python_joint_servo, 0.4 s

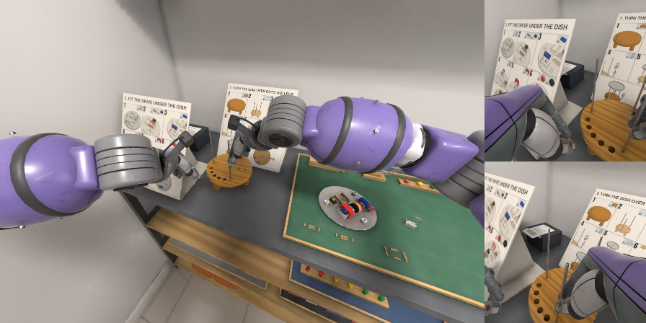R joints 114 34 -83 110 55 -63 86, 548 31 135, -1 43 -90, 100 7 2, 0, tips 15 39 125, 17 53 126, 6 44 67, -10 41 60. L joints 109 56 -82 133 40 -83 122, 512 129 118, 27 -42 -87, -84 -55 0, 0, tips 15 -38 124, 16 -55 125, 6 -43 74, -10 -40 66. Torso joints 386. Base. Head 0 39. Camera 186 0 426, 78 0 -63, 0 -100 0
right.servo_j([1.994, 0.597, -1.443, 1.924, 0.959, -1.101, 1.502])
right.gripper.move(0.000)
right.move_thumb(0.015, 0.039, 0.125)
right.move_index(0.017, 0.053, 0.126)
right.move_middle(0.006, 0.044, 0.067)
right.move_ring(-0.010, 0.041, 0.060)
left.servo_j([1.899, 0.983, -1.429, 2.325, 0.698, -1.441, 2.121])
left.gripper.move(0.000)
left.move_thumb(0.015, -0.038, 0.124)
left.move_index(0.016, -0.055, 0.125)
left.move_middle(0.006, -0.043, 0.074)
left.move_ring(-0.010, -0.040, 0.066)
torso.move(0.386)
base.move(0.000, 0.000, 0.000)
head.move(-0.001, 0.681)

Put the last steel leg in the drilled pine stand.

right.servo_j([1.989, 0.598, -1.445, 1.925, 0.953, -1.099, 1.504])
right.move_thumb(0.015, 0.037, 0.125)
right.move_index(0.017, 0.054, 0.126)
right.move_middle(0.006, 0.044, 0.068)
right.move_ring(-0.010, 0.041, 0.059)
left.move_index(0.016, -0.056, 0.125)
left.move_middle(0.006, -0.044, 0.074)
head.move(0.001, 0.681)
